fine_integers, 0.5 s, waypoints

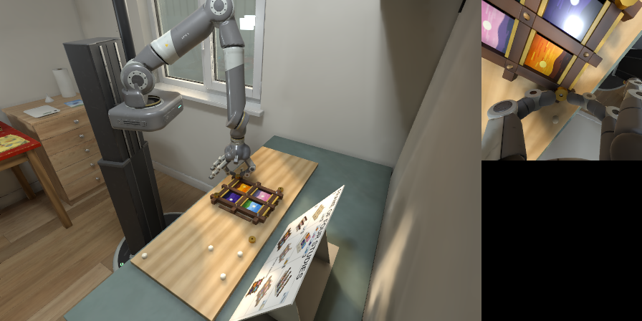R 443 19 60, 0 1 -100, -100 -8 0, 17, tips 0 -22 158, 30 117 163, 0 19 160, -30 123 158. Base. Camera 622 -885 729, -15 83 -54, 98 19 1
44306,1868,5977,-22997,21277,44,1732,0,-2205,15803,3034,11725,16347,0,1858,15983,-3034,12328,15753,0,0,0

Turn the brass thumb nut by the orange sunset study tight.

44454,1862,5782,-22907,21381,24,2299,0,-2506,15786,3034,11567,16394,0,2058,15983,-3034,12335,15743,4,0,-4
